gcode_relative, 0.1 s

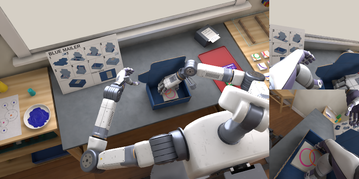R 476 18 75, 0 0 -100, -1 100 0, 85, tips 15 -2 125, 21 98 126, 4 97 126, -12 97 122, -28 96 107. L 535 219 228, 12 -76 -64, -99 -16 0, 67, tips 15 -6 124, 21 -88 125, 4 -88 125, -12 -88 121, -27 -90 109. Base. Camera -97 369 1349, 44 -11 -89, -24 -97 0

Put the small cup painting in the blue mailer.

T1 G91 G1 X-0.2 Y-0.4 Z-13.6 A0.0 B0.0 C0.0 S69.9
T2 G91 G1 X0.0 Y0.0 Z0.0 A0.0 B0.0 C0.0 S67.0
